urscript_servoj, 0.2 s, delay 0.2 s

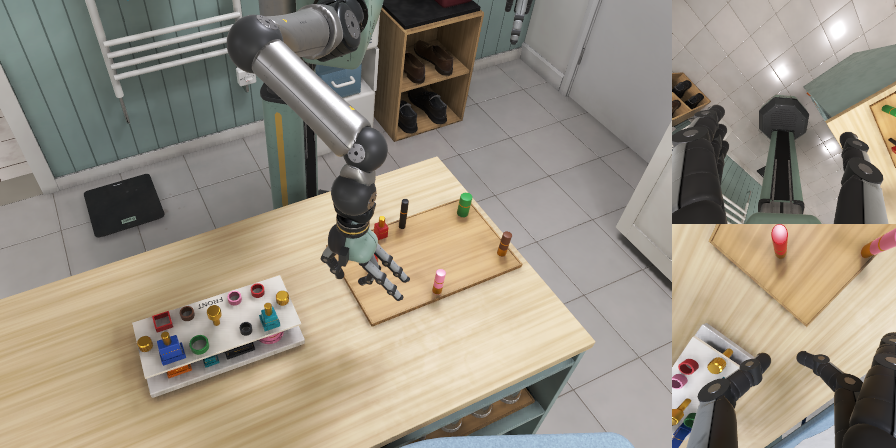R joints 29 121 -53 90 -69 27 80, 237 -727 150, 1 0 -100, 99 -11 1, 29, tips 0 -24 145, 23 102 129, 0 22 146, -23 103 129. L joints 143 10 -118 97 -67 49 -96, 484 28 316, 0 0 -100, 0 -100 0, 126, tips 0 76 145, 23 -74 147, 0 -74 147, -23 -74 147. Torso joints 725. Base. Camera 378 -1441 1122, -16 65 -75, 97 24 0
servoj([0.5047, 2.1142, -0.9286, 1.5715, -1.2042, 0.4673, 1.4034]) # right
rq_move(197) # right
set_thumb([0.000, -0.024, 0.145]) # right
set_index([0.023, 0.102, 0.129]) # right
set_middle([0.000, 0.022, 0.146]) # right
set_ring([-0.023, 0.103, 0.129]) # right
servoj([2.4948, 0.1774, -2.0655, 1.6920, -1.1665, 0.8631, -1.6800]) # left
rq_move(0) # left
set_thumb([0.000, 0.076, 0.145]) # left
set_index([0.023, -0.074, 0.147]) # left
set_middle([0.000, -0.074, 0.147]) # left
set_ring([-0.023, -0.074, 0.147]) # left
set_torso([0.725])
set_base([0.000, 0.000, 0.0000])

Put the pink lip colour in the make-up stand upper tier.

servoj([0.2533, 2.0179, -0.6026, 1.6369, -1.2144, 0.4063, 1.5003]) # right
rq_move(196) # right
set_thumb([0.000, -0.025, 0.145]) # right
set_index([0.023, 0.102, 0.130]) # right
set_middle([0.000, 0.023, 0.146]) # right
servoj([2.4969, 0.1772, -2.0651, 1.6908, -1.1677, 0.8659, -1.6810]) # left
set_torso([0.724])
set_base([0.000, 0.000, 0.0002])
